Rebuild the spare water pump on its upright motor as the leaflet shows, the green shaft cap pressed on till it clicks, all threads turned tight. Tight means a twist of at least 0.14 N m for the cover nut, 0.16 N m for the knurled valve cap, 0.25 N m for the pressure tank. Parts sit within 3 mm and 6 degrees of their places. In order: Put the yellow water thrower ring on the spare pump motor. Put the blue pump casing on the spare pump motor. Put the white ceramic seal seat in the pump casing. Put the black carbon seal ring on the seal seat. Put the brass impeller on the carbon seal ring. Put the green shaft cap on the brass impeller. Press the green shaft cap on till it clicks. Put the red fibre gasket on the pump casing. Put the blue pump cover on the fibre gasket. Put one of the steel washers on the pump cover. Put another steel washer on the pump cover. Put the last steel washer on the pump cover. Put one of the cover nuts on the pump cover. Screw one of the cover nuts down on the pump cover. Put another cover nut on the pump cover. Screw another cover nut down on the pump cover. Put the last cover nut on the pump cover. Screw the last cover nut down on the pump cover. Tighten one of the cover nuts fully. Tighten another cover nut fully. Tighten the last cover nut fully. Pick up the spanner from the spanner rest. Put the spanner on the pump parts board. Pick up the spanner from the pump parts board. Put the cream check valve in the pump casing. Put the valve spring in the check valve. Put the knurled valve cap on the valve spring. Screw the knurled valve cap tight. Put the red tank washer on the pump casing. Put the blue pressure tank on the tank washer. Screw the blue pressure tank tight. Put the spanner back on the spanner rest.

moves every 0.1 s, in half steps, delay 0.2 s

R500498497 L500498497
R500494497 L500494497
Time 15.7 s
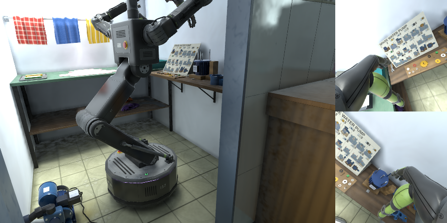C518 R532470634499600499579501562096t515488623i521606624m504606625r487607622l472604602e549439553 L451471710500600500421500439096t515512623i521394624m504394625r487393622l472396602e368456672

R500484497e499486501 L500484497e500486500
R500470497e501470501 L500468497e500472500
R500458497e499458501 L500456497e500460500
R500450497e497454503 L503448497e501452499
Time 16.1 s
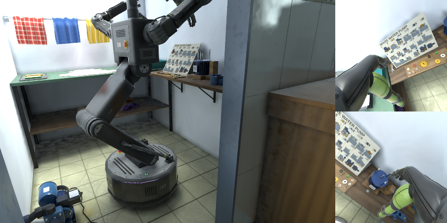C518 R531467634499600499579501562096t515488623i521606624m504606625r487607622l472604602e548436553 L451467710500600499421500439096t515512623i521394624m504394625r487393622l472396602e368453672

R500446497e497454503 L501444499e503450497
R500450497e499456501 L500448497e500454500
R500456497e499458501 L500456497e499462501
R500458497e499458501 L500458497e499462501
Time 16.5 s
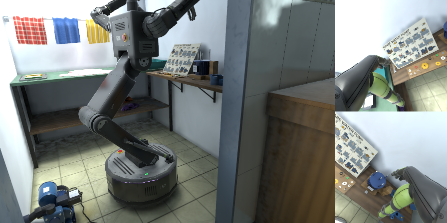C518 R532456634499600499579501561096t515488623i521606624m504606625r487607622l472604602e548426553 L451456710500600500421500439096t515512623i521394624m504394625r487393622l472396602e369442672

R500460497e500458500 L500458497e499462501
R500458497e500458500 L500456497e499460501
R500456497e499458501 L500456497e500460500
R500460497e500460503 L500460497e499462501
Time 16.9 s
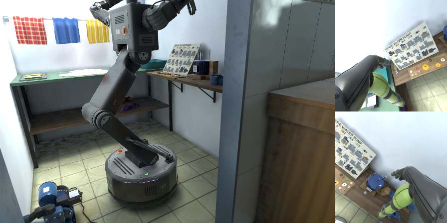C518 R532447634499600499579501562096t515488623i521606624m504606625r487607622l472604602e548417553 L451448710500600500421500439096t515512623i521394624m504394625r487393622l472396602e369434672

R500458497e501460501 L499458496e499462501
R500460497e501460501 L499460496e499464501
R499470496e503464500 L500468497e498470504
R499484496e503478500 L500482497
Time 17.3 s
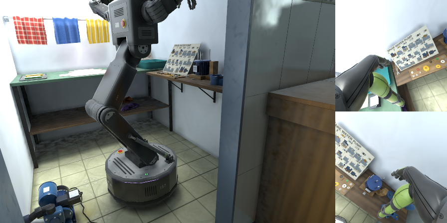C518 R532438634499600499579501562096t515488623i521606624m504606625r487607622l472604602e548408553 L451439710500600499421500439096t515512623i521394624m504394625r487393622l472396602e369425672

hold
hold
R499496496
L499496496
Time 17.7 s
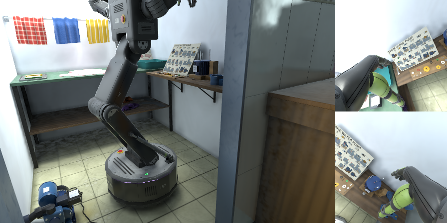C518 R532437634499600499579501562096t515488623i521606624m504606625r487607622l472604602e549406553 L451437710500600500421500439096t515512623i521394624m504394625r487393622l472396602e368423672

hold
B502501493
B506503479
B511506461
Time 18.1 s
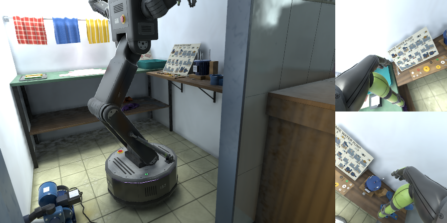C518 R532437633499600499579501561096t515488623i521606624m504606625r487607622l472604602e549406553 L452437710500600500421500439096t515512623i521394624m504394625r487393622l472396602e369423673

B515508447
B518508439
B519508438
B517508444
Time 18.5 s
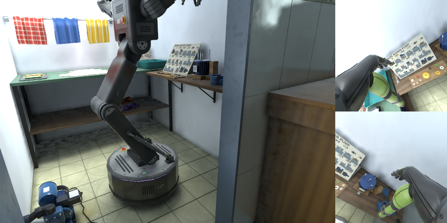C518 R543437627499600499587501549096t515488623i521606624m504606625r487607622l472604602e548406544 L474437714500600499413500451096t515512623i521394624m504394625r487393622l472396602e387423689

B512506457
B507503475
hold
hold
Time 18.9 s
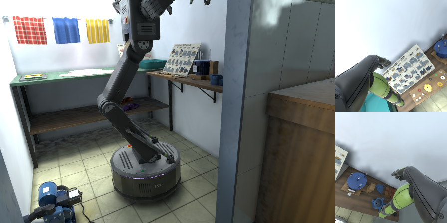C518 R553437619499600499593501537096t515488623i521606624m504606625r487607622l472604602e547406536 L497438714500600499407499463096t515512623i521394624m504394625r487393622l472396602e406423701

hold
hold
hold
hold
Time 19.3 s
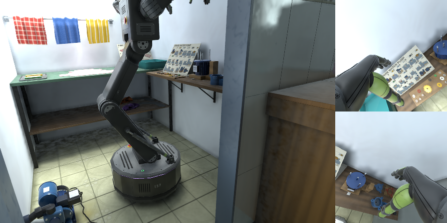C518 R552437618499600500593501537096t515488623i521606624m504606625r487607622l472604602e546406536 L496437714500600500407500463096t515512623i521394624m504394625r487393622l472396602e406423701

hold
hold
hold
hold
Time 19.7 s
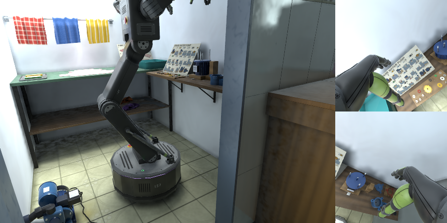C518 R553437619499600499593501537096t515488623i521606624m504606625r487607622l472604602e547406536 L497437714500600500407500463096t515512623i521394624m504394625r487393622l472396602e406423701

hold
R497500500501500501500
R494504503505502506500
R490506507508502509500
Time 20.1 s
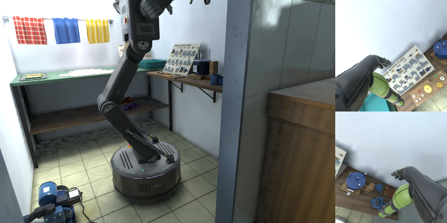C518 R552437619499600500593501537096t515488623i521606624m504606625r487607622l472604602e547406536 L496437714500600499407500463096t515512623i521394624m504394625r487393622l472396602e406423701

R485508511512504513500
R478512514515506519500e505508503
R473514518517508525500e507510502
R469514522520510528500e510514502
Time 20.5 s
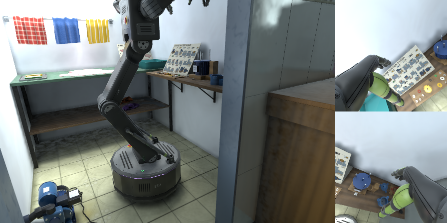C518 R549439622489599508594508535096t515488623i521606624m504606625r487607622l472604602e548408536 L496437714500600500407500463096t515512623i521394624m504394625r487393622l472396602e406423701

R465512524522512534500e513520502
R460512525522516539500e513522502
R457510527524518545500e514524501
R452506530524520551500e515526502
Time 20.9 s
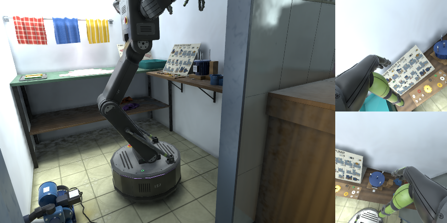C518 R541442628467591525592526528096t515488623i521606624m504606625r487607622l472604602e550411537 L496437714500600499407500463096t515512623i521394624m504394625r487393622l472396602e406423701

R450500528524524557500e515528502
R447496528522528564500e517532501
R449490527520530571500e517536501
R450482526517532576500e517538501
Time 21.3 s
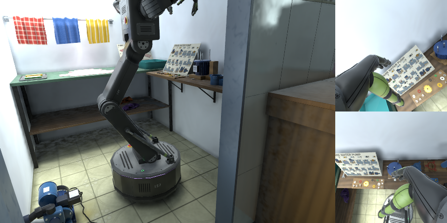C518 R530442636441565547579558520096t515488623i521606624m504606625r487607622l472604602e554417537 L496437714500600499407500463096t515512623i521394624m504394625r487393622l472396602e406423701

R455476524511534581500e517540501
R459468520506536588500
R466464519503538594500
R475460514497538599500
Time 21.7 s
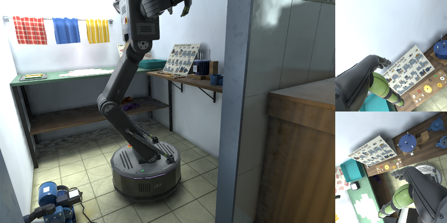C518 R519435643430520568536593511096t515488623i521606624m504606625r487607622l472604602e557426537 L496437714500600500407500463096t515512623i521394624m504394625r487393622l472396602e406423701

R484456512491534604500
R495454510485532610500
R504456507481530614500
R512456505476526618500
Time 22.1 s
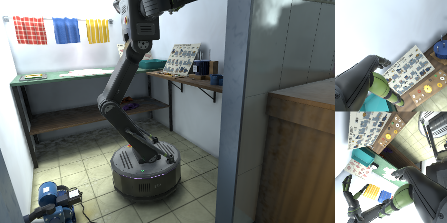C518 R517425648454478586463593504096t515488623i521606624m504606625r487607622l472604602e560435535 L496437714500600500407500463096t515512623i521394624m504394625r487393622l472396602e406423701

R521456503473520623500e508558500
R528460502470514629500e507562502
R534462499469506630500e504554502
R538464498469500633500e501552504
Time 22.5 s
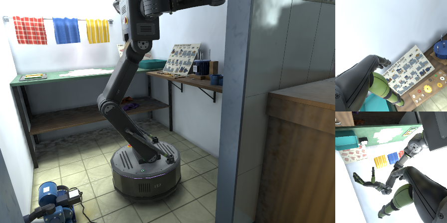C518 R523416650494473596404528502096t515488623i521606624m504606625r487607622l472604602e562446535 L496437714500600499407500463096t515512623i521394624m504394625r487393622l472396602e406423701

R544466498470496637500e501552504
R552470499469492643500e498552510
R568474498472490649500
R584488498476492650500
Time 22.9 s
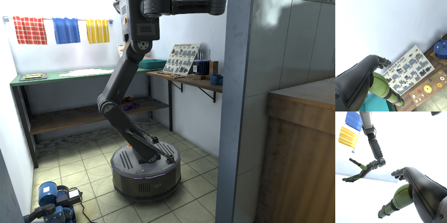C518 R534410650507501600426433506096t515488623i521606624m504606625r487607622l472604602e562456535 L496437714500600499407500463096t515512623i521394624m504394625r487393622l472396602e406423701

R598516496480502636500
R604540490481514611500
R603566480477526585500e491554487
R599586470472534565500e488554481
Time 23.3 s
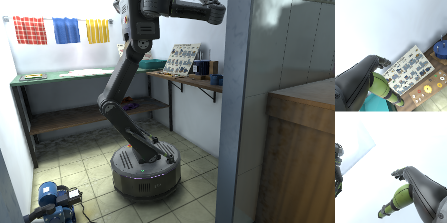C518 R554414650497519598515403519096t515488623i521606624m504606625r487607622l472604602e560467534 L497437714500600499407500463096t515512623i521394624m504394625r487393622l472396602e406423701

R593604460466538546500e487548474
R582612448461538535500e485542468
R571622439456536526500e483542467
R559622428454532520500e482538462
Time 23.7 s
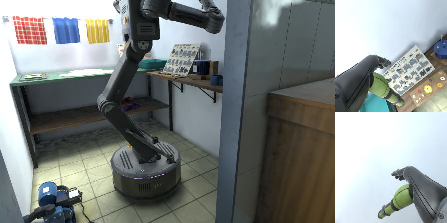C518 R574436642510543590557424530096t515488623i521606624m504606625r487607622l472604602e558477528 L496437714500600500407500463096t515512623i521394624m504394625r487393622l472396602e406423701

R548620422451528517500e482534465
R533612417450524516500e483526467
R520608415451520514500e483522467
R510600416454516514500e482520468
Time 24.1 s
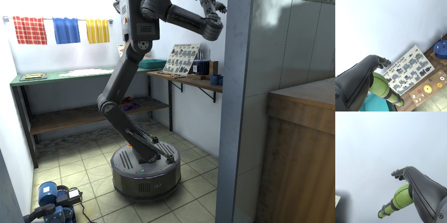C518 R585463625519573566574445540096t515488623i521606624m504606625r487607622l472604602e554485520 L496437714500600499407500463096t515512623i521394624m504394625r487393622l472396602e406423701

R503590417455512516500e483518472
R495580419457508515500e484514474
R490572423461506513500e486514475
R487558428465506512500e487512479
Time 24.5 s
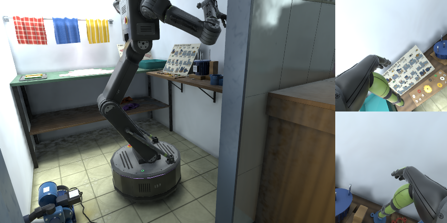C518 R586485606514592537583469547096t515488623i521606624m504606625r487607622l472604602e550489513 L496437714500600500407500463096t515512623i521394624m504394625r487393622l472396602e406423701

R485550433468504512500e487510482
R484542440471502513500e489506485
R483536448475502511500e491506487
R485528457481500509500e492506488
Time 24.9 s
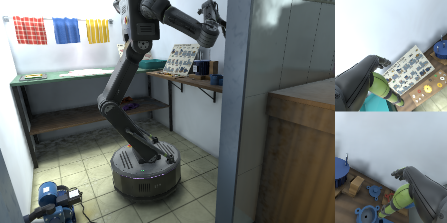C518 R582497591506599514586488549096t515488623i521606624m504606625r487607622l472604602e547492508 L496437714500600500407500463096t515512623i521394624m504394625r487393622l472396602e406423701

R488520465484500506500e495504491
R490514471488500505500e496500496
R494506481493500504500e497500497
R496502490496500501500
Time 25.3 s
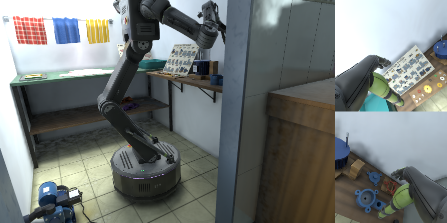C518 R580502583501600502587498550096t515488623i521606624m504606625r487607622l472604602e545493506 L496437714500600499407500463096t515512623i521394624m504394625r487393622l472396602e406423701

hold
hold
hold
hold
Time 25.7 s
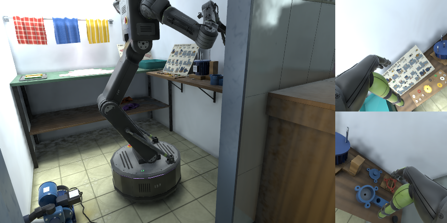C518 R579502582500600500587500550096t515488623i521606624m504606625r487607622l472604602e545493506 L496437714500600500407500463096t515512623i521394624m504394625r487393622l472396602e406423701

hold
R499496496
hold
hold
R497498497
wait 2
Li499500500m500507500r500502500
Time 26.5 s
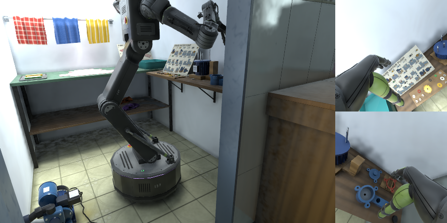C518 R579502582500600500587500550096t515488623i521606624m504606625r487607622l472604602e545493506 L496437714500600500407500463096t515512623i521394624m504394625r487393622l472396602e406423701

Li497500500m500533494r500520501l501508504
Li495500500m501556473r501552487l503537506
Li495500500m502552457r502563458l507561486
Lm501529460r502543447l507555457
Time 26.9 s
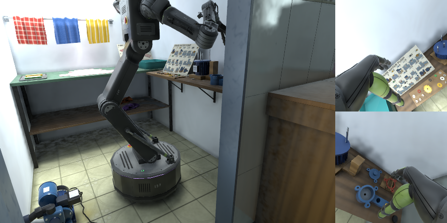C518 R579502582500600500587500550096t515488623i521606624m504606625r487607622l472604602e545493506 L497437714500600499407500463086t515512623i518395624m505427618r488416622l473407607e406423701

Lr502516459l505528453
Lm501503491r501502485l501504471
Lm501501494r500500498l500499493
Lr500500498l500500498
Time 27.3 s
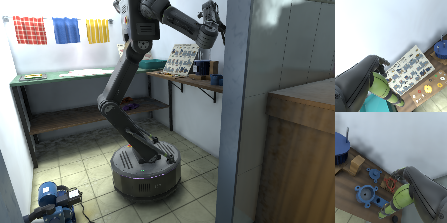C518 R579502582500600500587500550096t515488623i521606624m504606625r487607622l472604602e545493506 L496437714500600500407500463072t515512623i515395624m506456579r490460569l479462563e406423701

L499502496t500492502i500514502r500499497l500500498
L499520490500502500500t500488501i500517498
L501542486t500488501i500515496
L501564480500504500500t500490498i500512486
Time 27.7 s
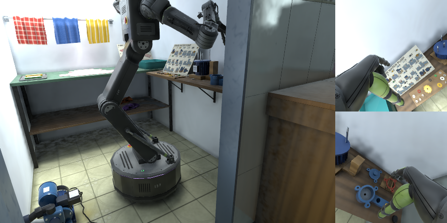C518 R579502582500600500587500550096t515488623i521606624m504606625r487607622l472604602e545493506 L497439713500600499407500463059t515506625i515407625m507457574r490460567l479461560e406425702

L504582475500506500500t500491493i501512485e496570520
L506590471500508500500t500488486i501510488e480536499
L506592471501508501500t501489484i501503495e466500483
L505600469503508500500t501491490i500498499e467488478
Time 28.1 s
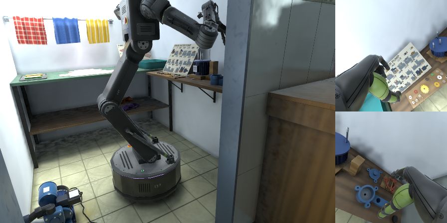C518 R579502582500600500587500550096t515488623i521606624m504606625r487607622l472604602e545493506 L498459708500600499405500468034t516489615i516424608m507457574r490460566l479461560e404436704

L506614465501508499500t500495499i501505499m500500499r500500499l500500499
L506624465500508500500t500497498i500502500m500499500l500500499
L506624465500508500500t499496499i500505499m500500499r500500499
L508624464500510500500t500490496i501509497m500500497r500500497l501500498
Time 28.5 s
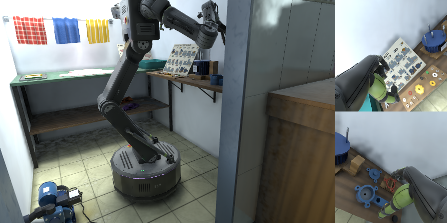C518 R579502582500600500587500550096t515488623i521606624m504606625r487607622l472604602e545493506 L499480702500600500404500474026t516483610i517426607m507457574r490460566l479461559e400434701

L508624464500510500500t499502500i500501500m500500501r500500501l500500501
L508626464500510500500t500503499i499496501r500500501
L508624464501510499500
L508624464501508499500
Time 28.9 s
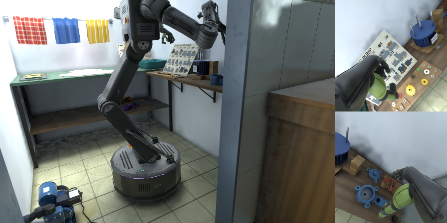C518 R579502582500600500587500550096t515488623i521606624m504606625r487607622l472604602e545493506 L501508694499600499402499481023t516480607i517429607m507457574r490460566l478461559e405439705

L508622464501508499500
L506618465501510499500
L505610469503510500500
L506596476
